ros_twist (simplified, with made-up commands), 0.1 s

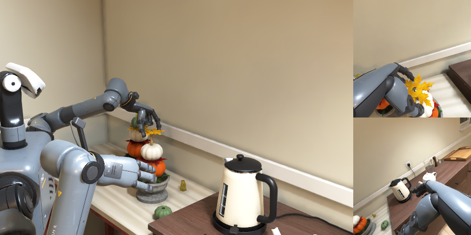R 360 -201 403, 12 84 -53, 97 -20 -10, 96, tips 17 -13 122, 29 106 123, 6 107 125, -18 107 121. L 457 439 285, 24 -24 -94, -69 -72 0, 44, tips 18 -6 123, 27 -87 125, 6 -45 63, -14 -42 56. Base. Camera 355 -1151 833, 12 95 -29, 99 -13 1

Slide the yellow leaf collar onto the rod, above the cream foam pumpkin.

right_twist: {linear: {x: 0.000, y: 0.000, z: 0.000}, angular: {x: 0.00, y: 0.00, z: 0.00}}
right_gripper: {position: 0.096}
right_thumb: {thumb_x: 0.000, thumb_y: 0.000, thumb_z: 0.000}
right_index: {index_x: 0.000, index_y: 0.000, index_z: 0.000}
right_middle: {middle_x: 0.000, middle_y: 0.000, middle_z: 0.000}
right_ring: {ring_x: 0.000, ring_y: 0.000, ring_z: 0.000}
left_twist: {linear: {x: 0.000, y: 0.000, z: 0.000}, angular: {x: 0.00, y: 0.00, z: 0.00}}
left_gripper: {position: 0.029}
left_thumb: {thumb_x: 0.000, thumb_y: 0.000, thumb_z: 0.000}
left_index: {index_x: 0.000, index_y: 0.000, index_z: 0.000}
left_middle: {middle_x: 0.000, middle_y: 0.000, middle_z: 0.000}
left_ring: {ring_x: 0.000, ring_y: 0.000, ring_z: 0.000}
cmd_vel: {linear: {x: 0.000, y: 0.000}, angular: {z: 0.00}}
